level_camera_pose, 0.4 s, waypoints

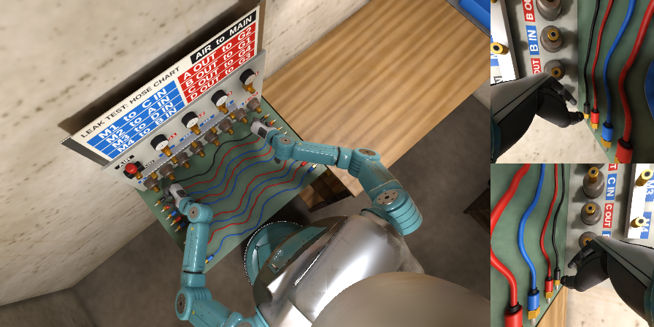R 73 1201 487, 17 70 69, -94 -9 32, 11, tips 15 28 124, 16 65 125, 6 44 75. L -309 1200 164, -69 71 -17, 30 7 -95, 9, tips 15 -29 124, 15 -64 125, 6 -44 75. Base. Camera 2104, 0 97 25, 100 0 0
R518800372517570569406491532011t500500500i500500500m500500500 L423800291431571483530507405009t500500500i500500500m500500500 B500500500

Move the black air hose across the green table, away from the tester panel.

R517802373517570569406491532011i500501500 L422802292431571484530507405009i500499500
